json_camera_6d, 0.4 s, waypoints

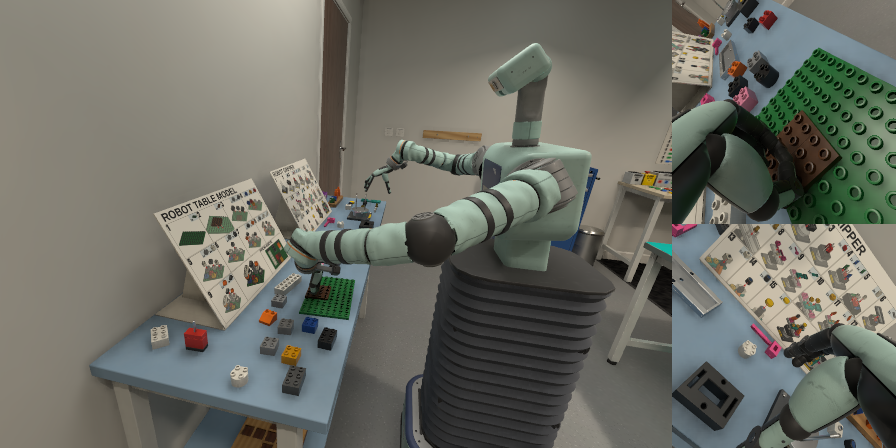R 180 -144 1337, -5 94 34, -98 -12 19, 81, tips 13 -10 103, 18 89 104, 3 90 105. L -55 187 855, -5 94 34, -14 33 -93, 0, tips 14 -34 89, 16 -41 91, 5 -37 54. Base. Camera 483, 5 -94 -33
{"right": {"position": [0.180, -0.144, 1.337], "rotation": [-0.214, 0.320, -0.923, -0.976, -0.116, 0.187], "gripper": 0.081, "thumb": [0.013, -0.010, 0.103], "index": [0.018, 0.089, 0.104], "middle": [0.003, 0.090, 0.105]}, "left": {"position": [-0.055, 0.187, 0.855], "rotation": [0.989, 0.093, -0.114, -0.139, 0.327, -0.935], "gripper": 0.000, "thumb": [0.014, -0.034, 0.089], "index": [0.016, -0.041, 0.091], "middle": [0.005, -0.037, 0.054]}, "base": [0.000, 0.000, 0.000]}

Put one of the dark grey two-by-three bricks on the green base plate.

{"right": {"position": [0.182, -0.145, 1.337], "rotation": [-0.214, 0.320, -0.923, -0.975, -0.118, 0.186], "gripper": 0.081, "thumb": [0.013, -0.010, 0.103], "index": [0.018, 0.089, 0.104], "middle": [0.003, 0.089, 0.105]}, "left": {"position": [-0.052, 0.165, 0.847], "rotation": [0.989, 0.094, -0.115, -0.140, 0.329, -0.934], "gripper": 0.000, "thumb": [0.016, -0.042, 0.086], "index": [0.018, -0.034, 0.086], "middle": [0.005, -0.038, 0.053]}, "base": [0.000, 0.000, 0.000]}
